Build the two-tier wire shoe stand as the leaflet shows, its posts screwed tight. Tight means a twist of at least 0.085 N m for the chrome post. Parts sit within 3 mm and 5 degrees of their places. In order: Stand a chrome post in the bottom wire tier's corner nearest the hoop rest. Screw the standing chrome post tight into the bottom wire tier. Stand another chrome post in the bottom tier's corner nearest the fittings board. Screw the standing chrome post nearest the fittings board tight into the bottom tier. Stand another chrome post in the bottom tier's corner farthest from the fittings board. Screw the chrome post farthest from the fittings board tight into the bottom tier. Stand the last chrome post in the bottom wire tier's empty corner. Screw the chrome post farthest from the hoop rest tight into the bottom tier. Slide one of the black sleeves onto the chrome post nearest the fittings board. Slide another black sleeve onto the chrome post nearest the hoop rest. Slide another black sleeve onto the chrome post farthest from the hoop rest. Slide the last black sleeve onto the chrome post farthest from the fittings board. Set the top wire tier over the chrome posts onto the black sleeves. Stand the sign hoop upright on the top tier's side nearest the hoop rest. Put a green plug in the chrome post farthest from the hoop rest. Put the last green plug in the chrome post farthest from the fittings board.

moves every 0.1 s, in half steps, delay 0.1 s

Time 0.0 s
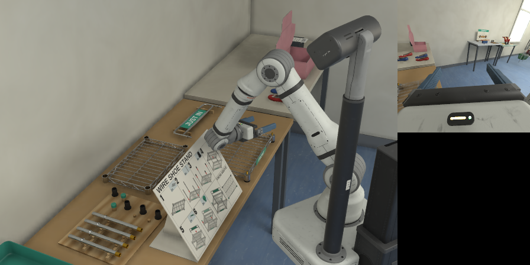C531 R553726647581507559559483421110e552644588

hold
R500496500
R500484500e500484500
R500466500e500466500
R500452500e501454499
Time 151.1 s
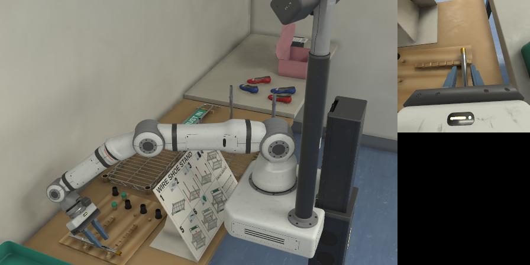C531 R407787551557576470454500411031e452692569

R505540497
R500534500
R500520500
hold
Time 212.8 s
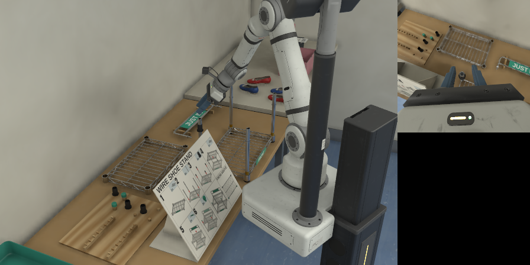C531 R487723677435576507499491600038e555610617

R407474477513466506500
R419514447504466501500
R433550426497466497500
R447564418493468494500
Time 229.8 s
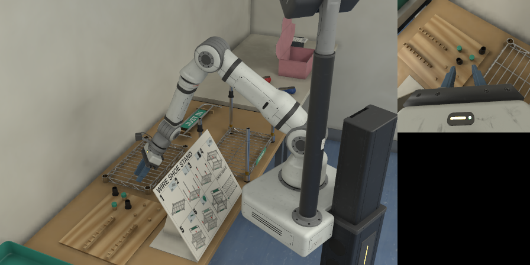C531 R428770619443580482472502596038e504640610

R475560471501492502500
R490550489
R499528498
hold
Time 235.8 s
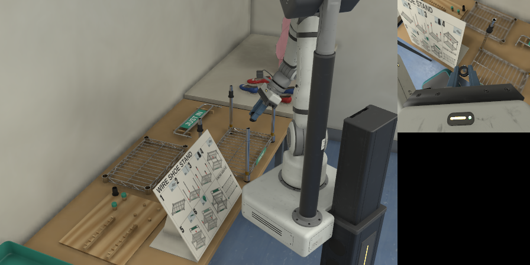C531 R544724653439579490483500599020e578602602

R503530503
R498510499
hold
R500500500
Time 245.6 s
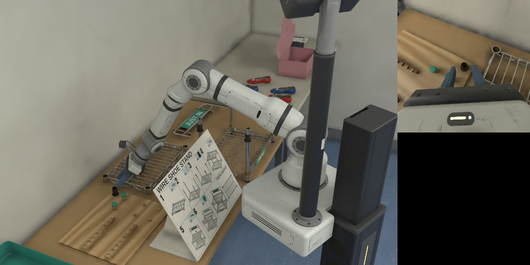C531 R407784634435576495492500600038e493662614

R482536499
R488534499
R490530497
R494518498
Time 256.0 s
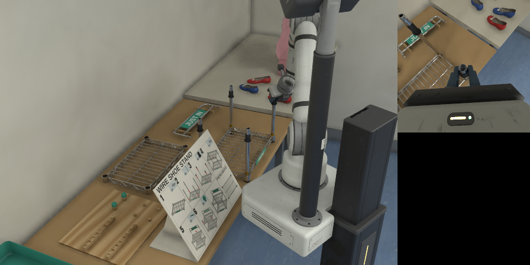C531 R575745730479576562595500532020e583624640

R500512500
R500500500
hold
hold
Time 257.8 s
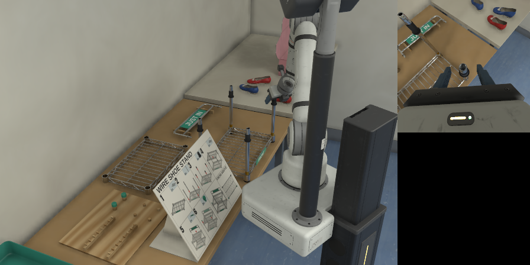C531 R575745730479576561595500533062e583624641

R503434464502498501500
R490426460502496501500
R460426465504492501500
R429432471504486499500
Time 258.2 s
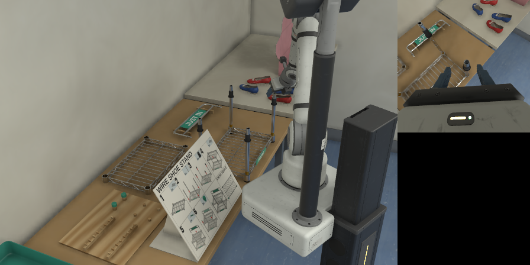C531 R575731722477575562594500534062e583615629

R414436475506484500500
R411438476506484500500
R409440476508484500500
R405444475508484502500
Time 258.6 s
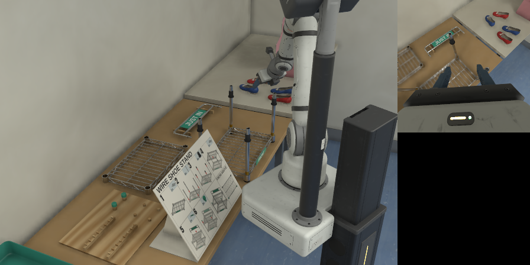C531 R557717717471572563590498544062e577608617

R401456474506482502500
R398468473504480501500
R396484472500480500500
R394498472498480501500
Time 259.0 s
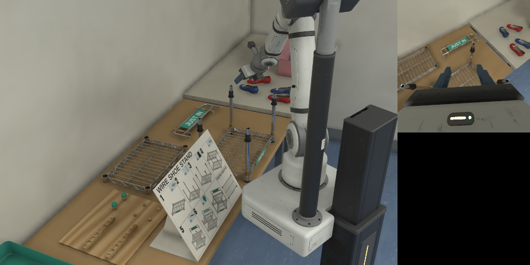C531 R535709711462570561583496556062e571604608

R394514472496480501500
R396526470494480498500
R398536471492480498500
R400542471492482498500
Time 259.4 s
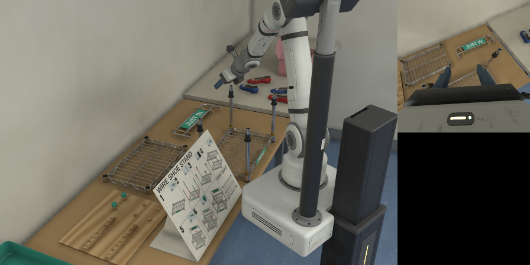C531 R513713705455572553574497567062e565605609

R402546472493482496500
R404546471493482496500
R404544471495482497500
R404544472494484498500
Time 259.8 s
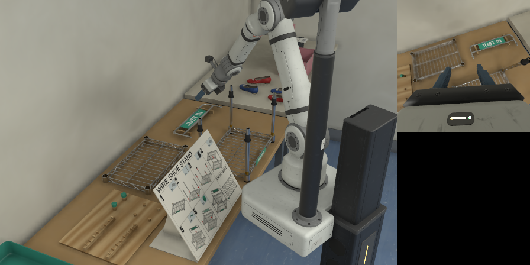C531 R492722698451576542565499576062e555610616

R404544472496484499500
R404544472497484497500
R404542472497486497500
R402542472498486499500
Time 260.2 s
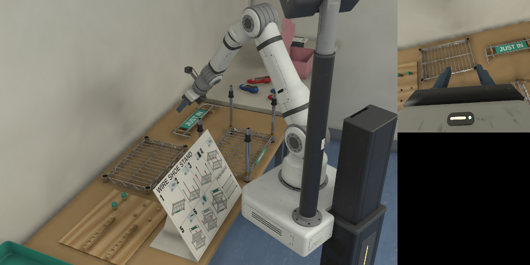C531 R472732692448578534556500583062e543617621

R404544472500486500500
R406546473500486500500
R411554476500488500500
R419566478500490500500
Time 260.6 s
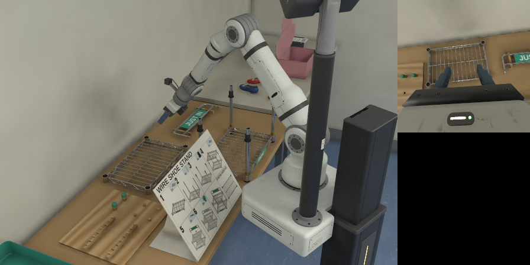C531 R451742686446579529547501588062e529626624

R438580484498494501500
R455590490498496501500
R470594496
R477596500502500501500
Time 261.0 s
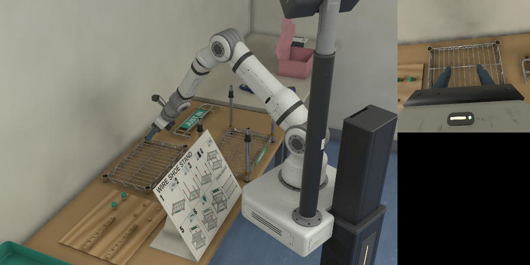C531 R439760683444579525543502590062e517639628

R476594506
R473586509
R474566512502500501500
R481544509
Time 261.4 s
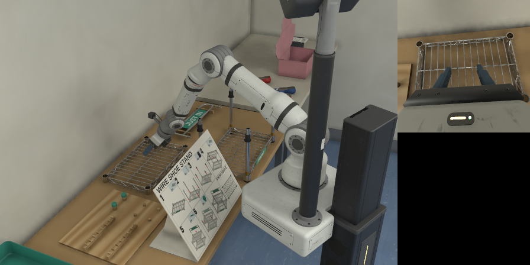C531 R434780684444579526543501590062e509655632

R490520506
R498506501
hold
hold
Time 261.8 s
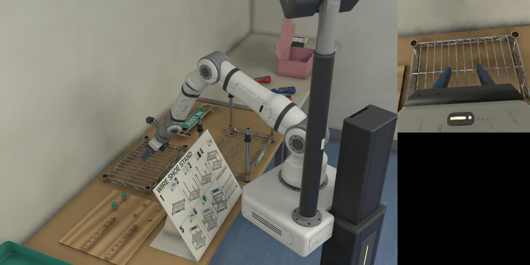C531 R432784685444579527543500590062e506662634

hold
R494518507
R487536511500502500500
R482544512
R480538511
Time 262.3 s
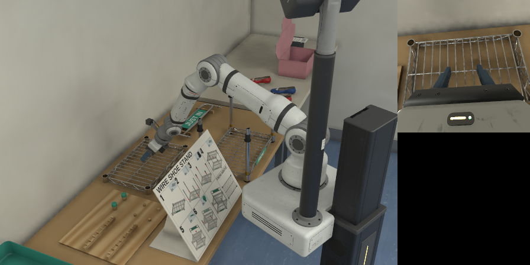C531 R430788686445579527544500590062e505666635

R480530511500500500500
R483524510
R488514505
hold
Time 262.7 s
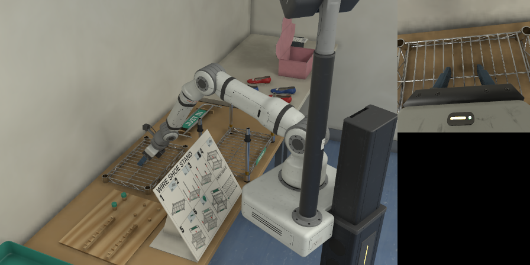C531 R426795688445579527544500590062e503674636

hold
hold
R502498501500500500460
R502498501500500500460
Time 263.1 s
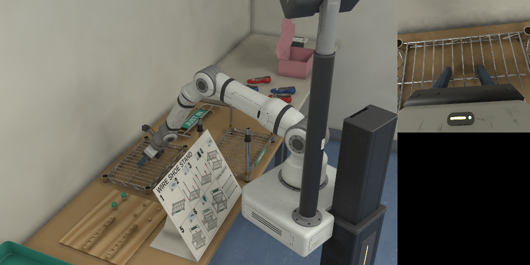C531 R426795689445579527544500590062e502675636

R500500500500500500460
R500500500500500500460
R500500500500500500490
R500500500500500500490
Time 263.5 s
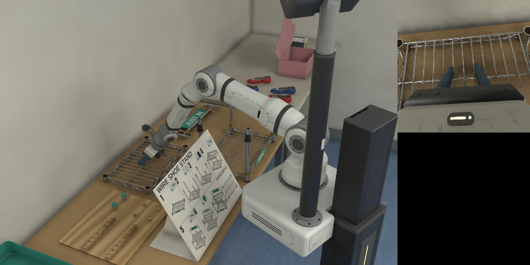C531 R426795689445579527544500590051e503675636

R500500500500500500490
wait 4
R500476500
R500450500
R500424500500500500500
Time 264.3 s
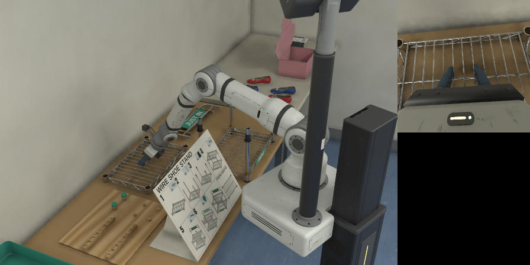C531 R426794688445579527544500590050e503674636

R506414500
R516408508499500502500
R529406516499500504500
R541402525497500505500
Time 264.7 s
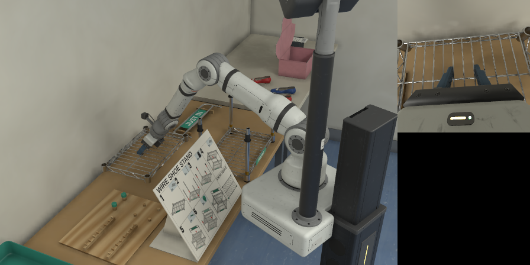C531 R427778689445579526544501590050e507661634

R550400530497498505500
R553402533
R556402531499500504500
R554402531
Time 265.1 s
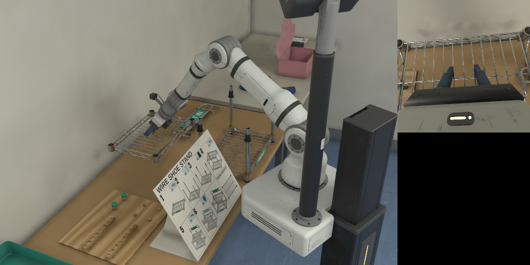C531 R437759695442578524543504590050e517646634

R556400531499500502500
R557402534
R560404532
R567410530501500498500
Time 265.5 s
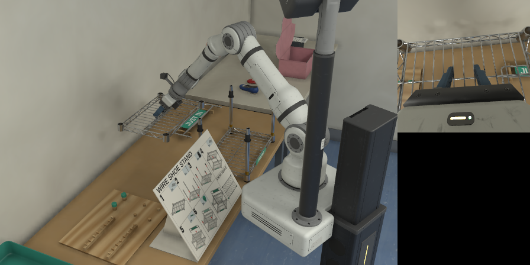C531 R448739702441577523542506590050e529634633

R576414526503500497500
R586426521503500495500
R595436515503500495500
R603452511502500494500
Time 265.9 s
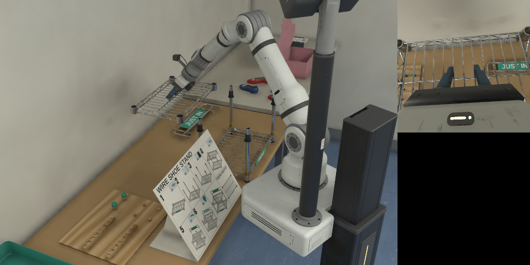C531 R463723708443578524542504591050e540623629

R609466504
R613482497501498496500
R614494493
R613504488
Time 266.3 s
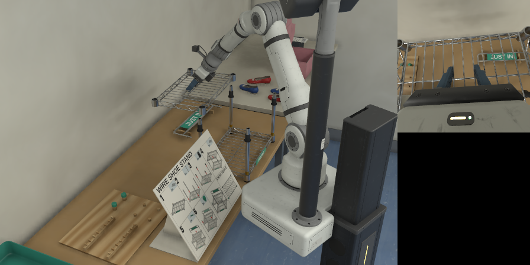C531 R486716709445580524541501591050e552616625

R611510488
R611514486499502502500
R611514486501504502500
R605518486501506502500
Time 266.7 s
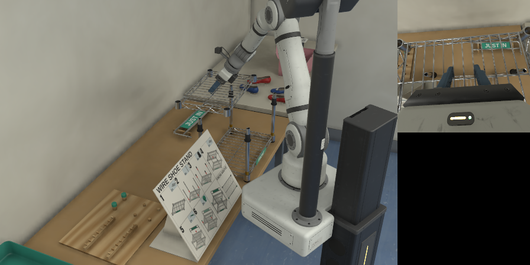C531 R509718707444580524541501591050e563612623

R592522489502506501500
R558532493
R526538496
R507526498500500500500
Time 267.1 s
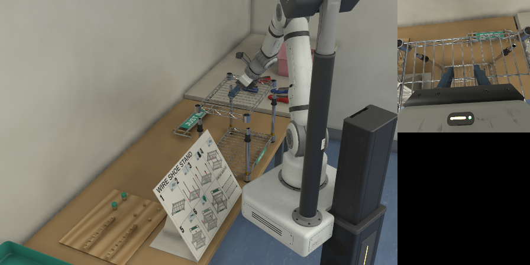C531 R527724705444579527544500590050e570611623

hold
hold
hold
hold
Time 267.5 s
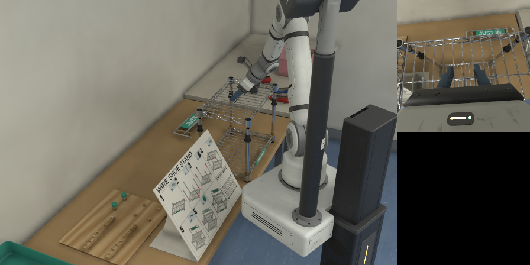C531 R528727704444579527544500590050e570612625

hold
R502498499
R502502499
R502504499
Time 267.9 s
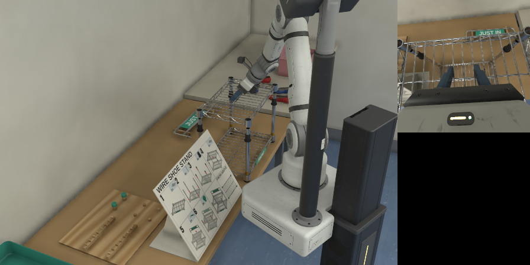C531 R528728705444579527544500590050e570613625

R503504497
R503504497
R502506499
R501506498
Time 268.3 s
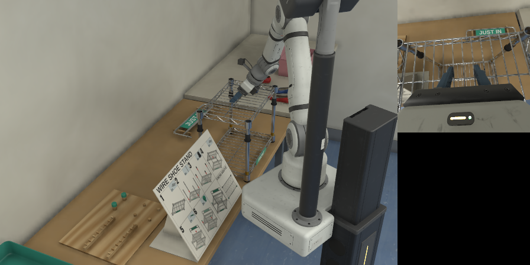C531 R528730704444579527544500590050e570613626

R501508498
R501508498
R502508499
R502508499
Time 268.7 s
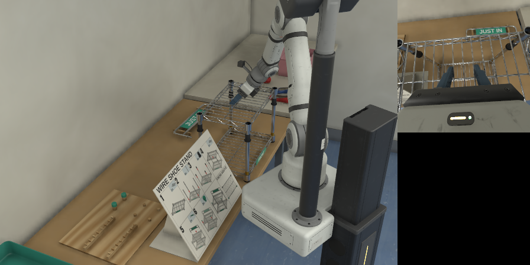C531 R528732705444579527544500590050e570614628

R501506496
R501506498
R501506498
R502508499
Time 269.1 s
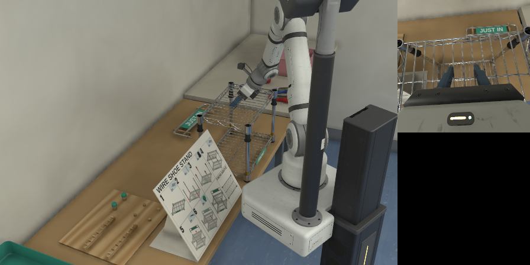C531 R528734704444579527544500590050e569615630

R502508499
R502508499
R501508498
R501508498
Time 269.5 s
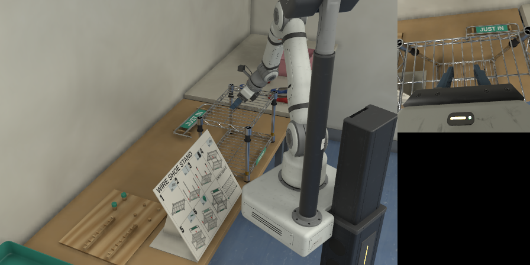C531 R528737704444579527544500590050e569617631

R501506498
R502506499
R502508499
R502508499
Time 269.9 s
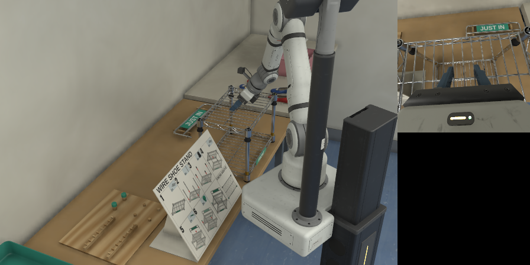C531 R528739704444579527544500590050e569618633

R501508498
R501506498
R501506498
R502508499
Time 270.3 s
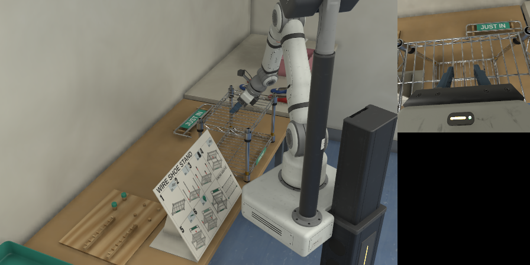C531 R528742704444579527544500590050e569619635

R502508499
R502508499
R501506498
R501504498
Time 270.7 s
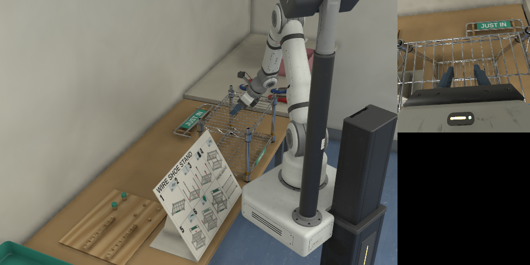C531 R528744704444579527544501590050e569620636

hold
R500496500
hold
hold
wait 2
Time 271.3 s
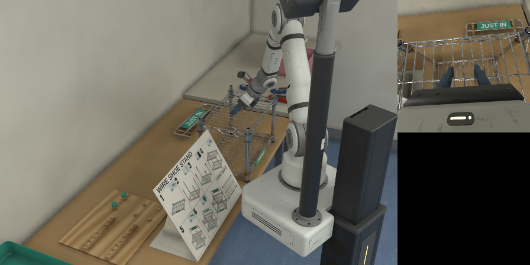C531 R528744704444579527544500590050e569620636

hold
R501500498500500500511
hold
hold
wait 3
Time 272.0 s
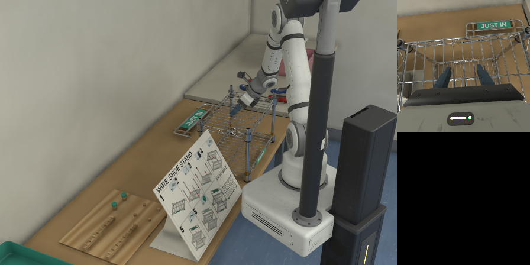C531 R528744704444579527544500590061e568620636

R507490496
R519472491
R531454483
R534442480500502500500
R508448486501504498500
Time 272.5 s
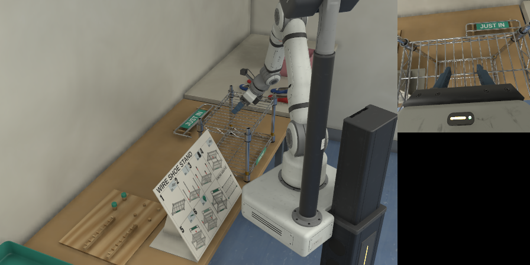C531 R532739703444579527544500590061e571617632

R455468498503508497500
R408488511503512495500
R390498516503514495500
R390500516503514497500
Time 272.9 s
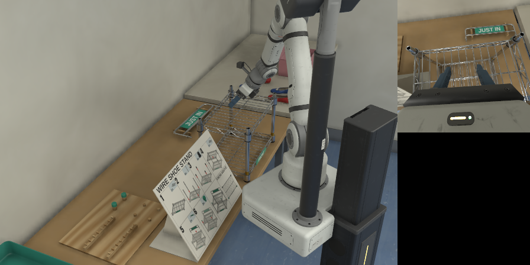C531 R525731702448579531549498587061e567612625

R391500513504516499500
R390504510504518499500
R389510504502520499500
R393516498502520499500
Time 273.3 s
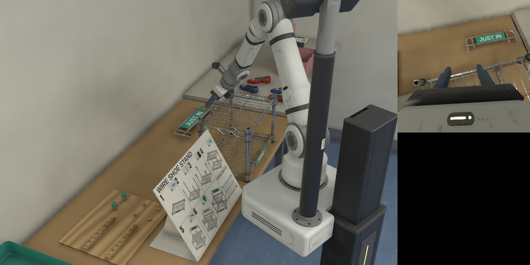C531 R501732704454580539559495580061e554615625

R395522491501520498500
R397530483499522498500
R400534478499522498500
R404540472499522498500
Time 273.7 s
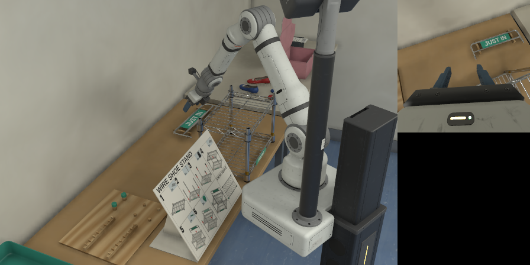C531 R479737702462580546571493570061e539621625

R410546466499522498500
R411550462499522498500
R413550460499522498500
R414550459501522498500
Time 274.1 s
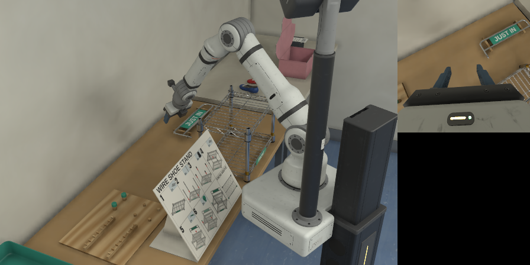C531 R459747695472582551581492558061e523630623

R414552459502524499500
R414552459502524501500
R414552459501526502500
R416550459503526505500
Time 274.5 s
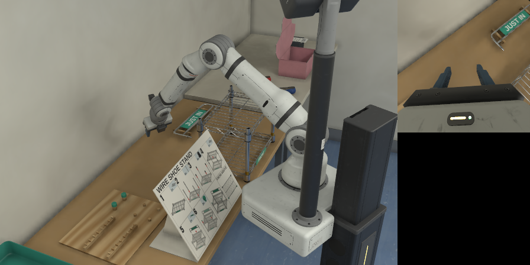C531 R441759686482582555590491543061e507643618

R414552459502526507500
R416550459502526509500
R419548462502528509500
R430540467504524509500
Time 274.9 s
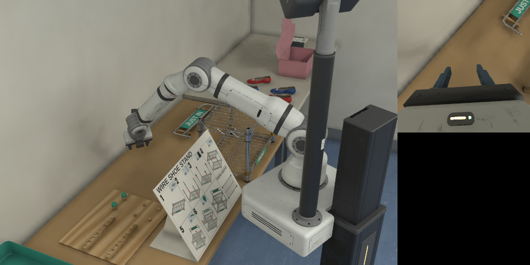C531 R423770677490580559597494524061e493661613

R447532474502518509500
R467518483500510506500
R486506492501504504500
R496500499
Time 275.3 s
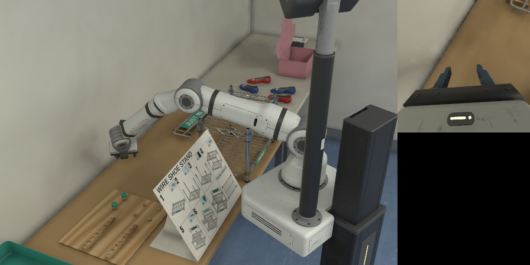C531 R411777671495579561600499510061e486676608

hold
hold
hold
hold
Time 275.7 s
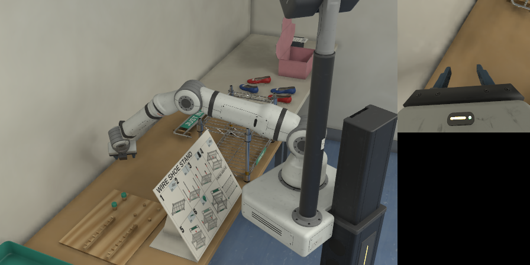C531 R411777671494579561600500509061e486677608

R501498502
hold
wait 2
B501500497
B505500489
